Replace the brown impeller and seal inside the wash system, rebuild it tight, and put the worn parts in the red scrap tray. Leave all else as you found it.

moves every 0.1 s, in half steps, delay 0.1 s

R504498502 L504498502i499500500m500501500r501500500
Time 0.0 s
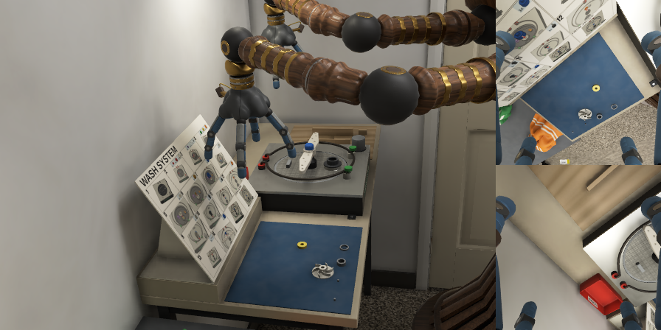C525 R514626703500600500484500401195t500390679i609500679m500609679r391500679e572577619 L487635559500600500517500599195t500610679i610500679m500390679r390500679e560579485

Rt500506500i494500500m500494500r506500500 L504496502t500494500i494500500m500506500r506500500
R504496502t500512500i489500500m500489500r511500500e499488506 L504494502t500488500i488500500m500512500r512500500
R504496502t500511500i489500500m500489500r511500500e499486506 L502494501t500489500i488500500m500511500r512500500
Rt500509500i489500500m500489500r511500500e500490504 Lt500491500i489500500m500511500r511500500
R502498501t500506500i489500500m500489500r511500500 L504496502t500494500i489500500m500511500r511500500
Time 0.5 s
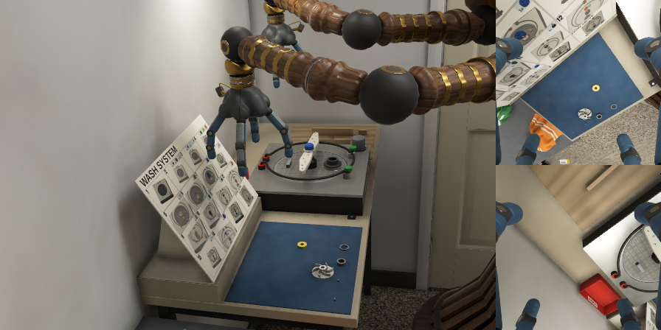C525 R515626703500600500483500401182t500399679i601500679m500601679r399500679e573575619 L487635559500600500517500599181t500601679i600500679m500400679r400500679e560578485

Rt500505500i489500500m500489500r511500500 Lt500495500i489500500m500511500r511500500
Rt500505500i489500500m500489500r511500500 Lt500494500i489500500m500511500r511500500
Rt500507500i489500500m500489500r511500500 Lt500493500i489500500m500511500r511500500
R505498503t500508500i489500500m500489500r511500500 Lt500492500i489500500m500511500r511500500
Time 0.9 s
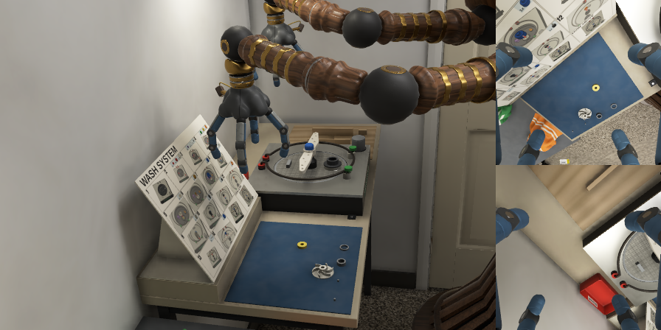C525 R514626703500600500483500401158t500409679i586500679m500586679r414500679e573574619 L487635558500600500516500599157t500591679i585500679m500414679r415500679e560578485

R507498504t500508500i489500500m500489500r511500500 L505496503t500492500i489500500m500511500r511500500
Rt500508500i489500500m500489500r511500500 Lt500491500i488500500m500512500r512500500
Rt500509500i489500500m500489500r511500500 Lt500491500i488500500m500512500r512500500
Rt500509500i488500500m500488500r512500500 Lt500491500i488500500m500512500r512500500
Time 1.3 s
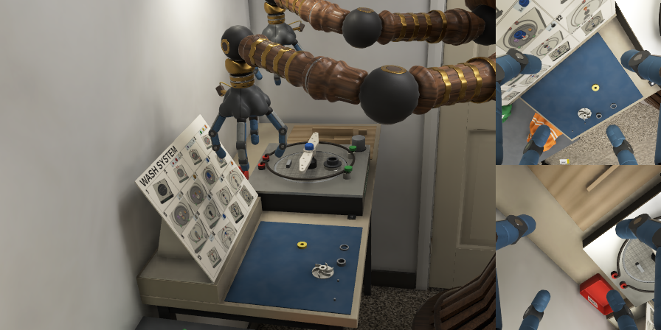C525 R515626704500600500483500401137t500417679i574500679m500574679r426500679e573574619 L487634559500600500517500599137t500582679i574500679m500426679r426500679e560578485

Rt500509500i488500500m500488500r512500500 Lt500491500i488500500m500512500r512500500
Rt500510500i488500500m500488500r512500500 Lt500490500i488500500m500512500r512500500
Rt500511500i487500500m500487500r513500500 Lt500488500i488500500m500513500r512500500
Rt500512500i487500500m500487500r513500500 Lt500488500i487500500m500513500r513500500
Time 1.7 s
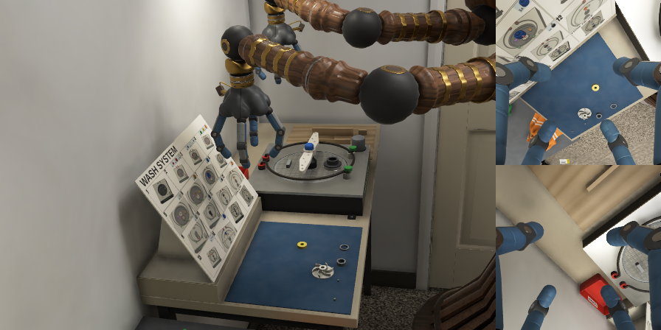C525 R515626704500600500483500401109t500430679i559500679m500559679r441500679e573574619 L487634559500600500516500599107t500569679i558500679m500442679r442500679e560578485

Rt500512500i489500500m500489500r511500500 Lt500488500i487500500m500513500r513500500
R504498502t500513500i494500500m500494500r506500500 Lt500487500i487500500m500513500r513500500
Rt500513499i496500499m500496499r504500499e496510507 L504496502t500487500i487500500m500513500r513500500e495506509
Rt500504499i494500498m500494498r506500498e497512510 Lt500487500i493500500m500506500r507500500e495508509
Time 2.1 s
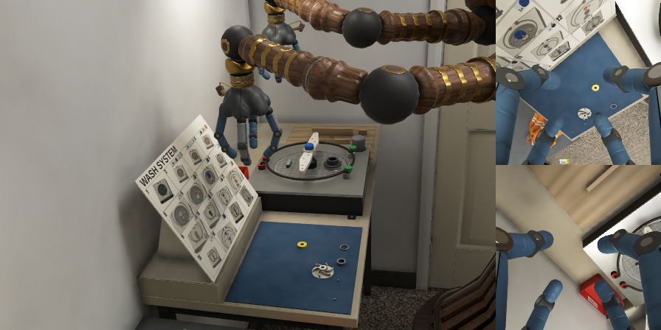C525 R515626704500600500483500401083t500444679i546500679m500546679r454500679e573574619 L487634559500600500516500599080t500556679i544500679m500456679r456500679e560578485

Rt500511496i481500493m500481493r519500493 Lt500487499i494500499m500506499r506500499
Rt500504500i500500501m500500501r500500501e497510510 Lt500487499i496500499m500504499r504500499e494512511
Rt500509498i492500497m500492497r508500497e497514510 Lt500494498i488500496m500512496r512500496e496514512
R504498502t500499502i510500503m500510503r490500503e499516511 Lt500499500i499500500m500502500r501500500e496516512
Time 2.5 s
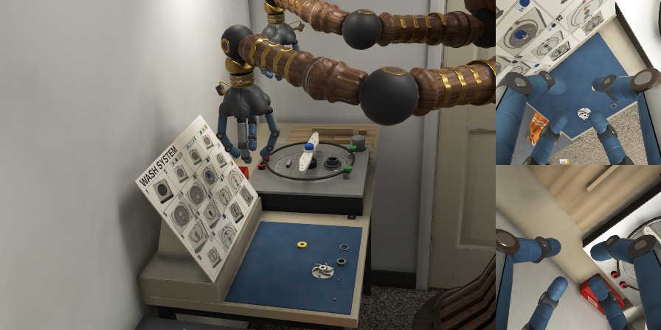C525 R515626704500600500483500401059t500456677i535500676m500535676r465500676e573575619 L487634559500600500516500599054t500539679i534500679m500465679r465500679e560579485

Re498516512 L503496504t500499500i500500501r499500500e495516513
Re498516512 Lt500489496i488500494m500512494r512500494e495516513
Re498518512 Lt500500501i501500501m500498501r499500501e495518513
Re499520515 Lt500499500i497500499m500503499r502500500e495520513
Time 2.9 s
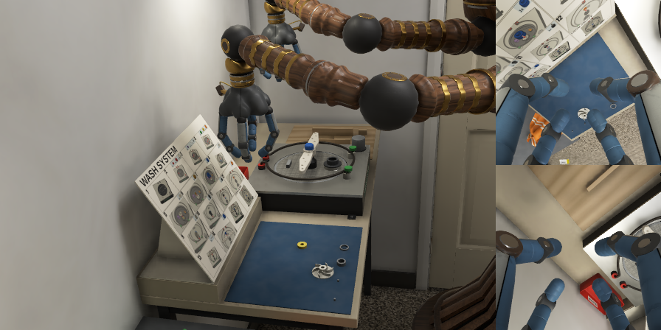C525 R515625704500600500483500401066t500457679i543500678m500543678r457500678e573578620 L487634559500600500516500599040t500532677i528500677m500472677r471500677e560582486

Re499520515 Lt500504503i508500504m500492504r492500504e495522513
Re499520515 Lt500500501e495520513
Re499520515 Le497520514
Re500522516 Le496522516
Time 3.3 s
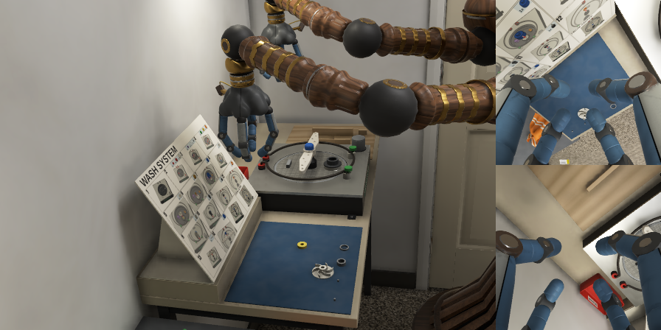C525 R515625704500600500483500401067t500457679i544500678m500544678r456500678e574582621 L487634559500600500516500599042t500532679i530500678m500470678r470500678e560586487

Re499522518 Li501500500m500499500e496524516
Re499522518 Le496522516
Re499522518 Le496522516
Re499522518 Le495522518
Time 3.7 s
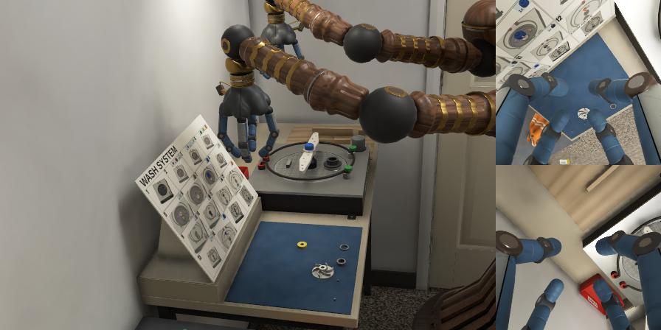C525 R515626704500600500483500401067t500457679i544500678m500544678r456500678e574586623 L487634559500600500517500599044t500532679i531500679m500468679r469500679e560590489

Re499520518 Le495522518
Re499520518 L504498502e497520519
Re501520519 Le497520519
Re500522521 Le497522519
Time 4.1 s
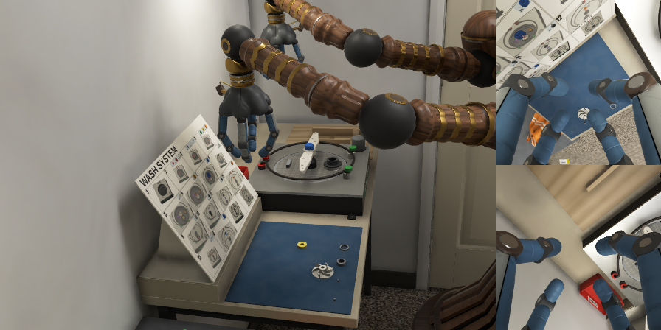C525 R515626704500600500483500401067t500457679i544500678m500544678r456500678e575590626 L487634559500600500516500599044t500532679i531500679m500468679r469500679e560594491

Re500522521 Le497524519
Re500522521 Le497522519
Re500522521 Le496522520
Re502520522 Le498522521
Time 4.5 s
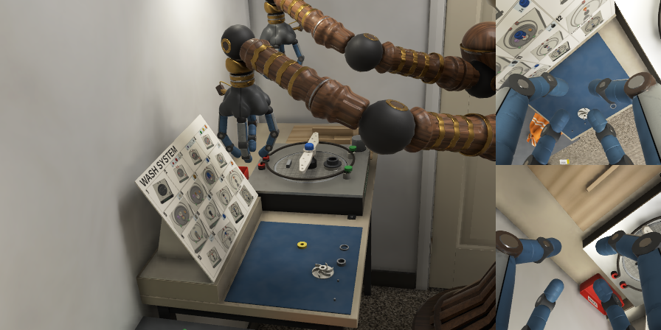C525 R515625704500600500483500401067t500457679i544500678m500544678r456500678e576594628 L487634559500600500517500599044t500532679i531500679m500468679r469500679e561598493

Re501522523 Le498522521
Re501522523 Le498520521
R504500502e502520522 L504500502e498520521
Re501516519 Le497516519
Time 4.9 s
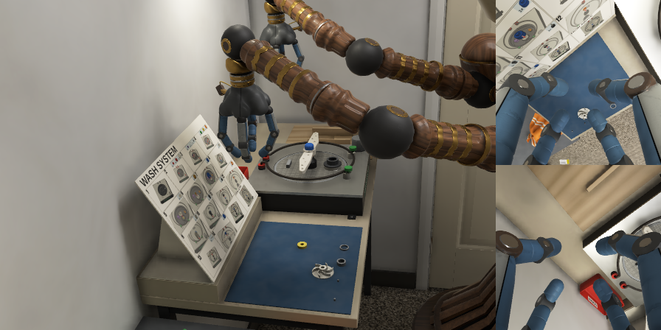C525 R515625704500600500483500401067t500457679i544500678m500544678r456500678e577598631 L487634559500600500517500599044t500532679i531500679m500468679r469500679e561602496

Re500514516 Le496514516
R504500502e499512515 Le496512516
Re500510513
hold
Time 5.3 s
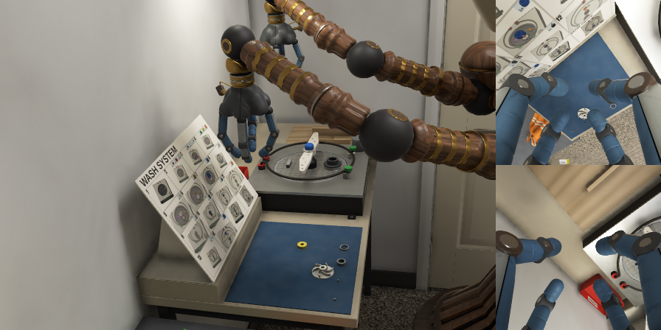C525 R515626704500600500483500401067t500457679i544500678m500544678r456500678e578601634 L487634559500600500516500599044t500532679i531500679m500468679r469500679e562605498

Re500504509 Le494508511
hold
hold
hold
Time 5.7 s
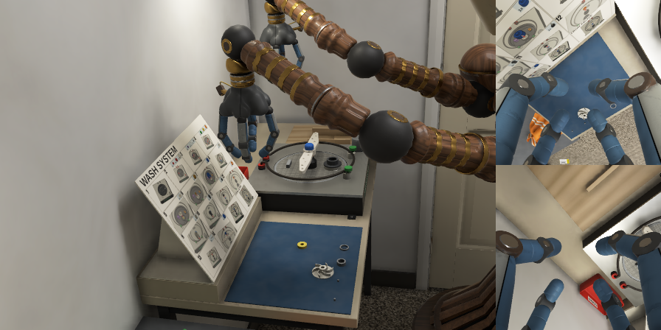C525 R515626704500600500483500401067t500457679i544500678m500544678r456500678e578601634 L487634559500600500517500599044t500532679i531500679m500468679r469500679e562606499

R504500505 L504500505500504500500
R507492520 L515500522499530502500
R511482538 L527498542499560502500
R516474559499500502500e500478555 L537496558500582500500e498488521
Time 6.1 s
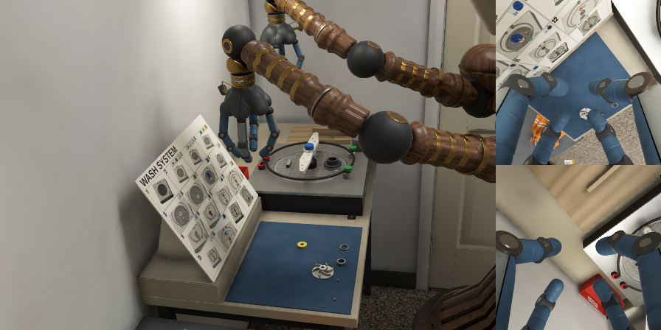C525 R515625705500600500484500401067t500457679i544500678m500544678r456500678e578600636 L488634560500600500526500597044t500532679i531500679m500468679r469500679e561606499

R520470572e505472566 L540498565500594500500e498484524
R522464578e507470576 L544496567500600500500e489502528
R519464574e509472577 L543498568500602500500e480516533
R516470563e509476568 L543498568500600500500e487502534
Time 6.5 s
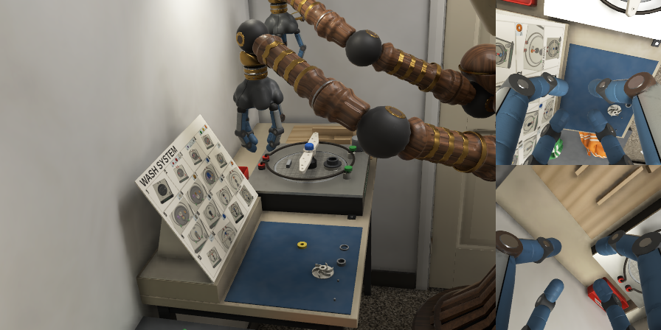C525 R519618719500600500483500401067t500457679i544500678m500544678r456500678e579594649 L496634574499600500582501558044t500532679i531500679m500468679r469500679e561605502

R513478548e507484554 L544500567499600497500e493492535
R511486526e504494531 L544498567499600497500e487500541
Re500502513 L542498566501600498500e482516542
L542498566501602498500e480520546
